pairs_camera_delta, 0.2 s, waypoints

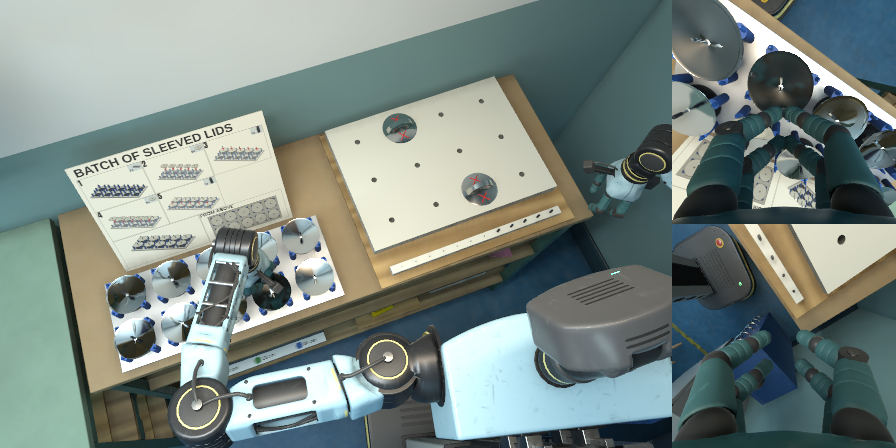R 576 -53 1146, 0 36 93, 26 -90 35, 25, tips 18 -21 131, 19 21 131, -19 21 132, -19 -21 131. L -177 119 1170, 1 35 94, -64 72 -26, 0, tips 19 8 130, 19 -8 131, -19 -5 130, -19 6 130. Base. Camera 2057, 0 -36 -93

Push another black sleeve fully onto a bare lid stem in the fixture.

R: position x=+0 y=+0 z=+0 grip=+1 thumb thumb_x=+0 thumb_y=+0 thumb_z=+0 index index_x=+0 index_y=+0 index_z=+0 middle middle_x=+0 middle_y=+0 middle_z=+0 ring ring_x=+0 ring_y=+0 ring_z=+0 | L: position x=-83 y=+33 z=-13 rotation rx=-0.1 ry=-0.5 rz=+0.1 thumb thumb_x=+0 thumb_y=-12 thumb_z=-6 index index_x=+0 index_y=+19 index_z=-10 middle middle_x=+0 middle_y=+17 middle_z=-9 ring ring_x=+0 ring_y=-17 ring_z=-9
